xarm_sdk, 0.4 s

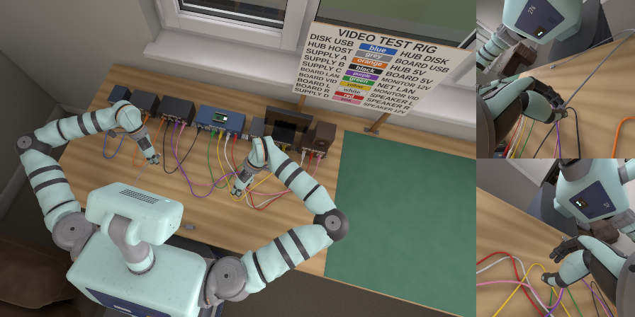R 434 -187 852, 0 0 -100, -84 54 0, 30, tips 13 18 104, 20 60 105, 6 61 105. L 457 168 854, 1 -1 -100, 64 77 -1, 9, tips 13 -27 105, 20 -48 105, 6 -50 106. Base. Camera 174 -251 1792, 36 11 -93, 26 -96 -1
right.set_servo_cartesian([434.4, -186.8, 851.9, -179.8, 0.1, -122.4])
right.set_gripper_position(316)
right.move_thumb(12.9, 18.0, 104.3)
right.move_index(20.3, 60.1, 105.2)
right.move_middle(5.7, 60.9, 105.4)
left.set_servo_cartesian([457.2, 167.8, 854.2, -179.7, 0.8, 140.2])
left.set_gripper_position(95)
left.move_thumb(13.5, -27.4, 105.0)
left.move_index(19.7, -47.7, 105.3)
left.move_middle(6.1, -50.1, 106.2)
base.move(0.0, 0.0, 0.0)

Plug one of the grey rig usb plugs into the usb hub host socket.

right.set_servo_cartesian([434.5, -186.8, 851.8, -179.8, 0.0, -122.3])
right.set_gripper_position(317)
right.move_thumb(13.0, 17.7, 104.4)
right.move_index(20.2, 60.2, 105.2)
right.move_middle(5.6, 61.2, 105.3)
left.set_servo_cartesian([525.1, 250.3, 851.3, -180.1, 1.6, 158.2])
left.set_gripper_position(0)
left.move_thumb(13.8, -49.7, 96.6)
left.move_index(17.7, -38.2, 101.1)
left.move_middle(5.0, -37.9, 100.0)
base.move(0.0, -0.2, 0.0)
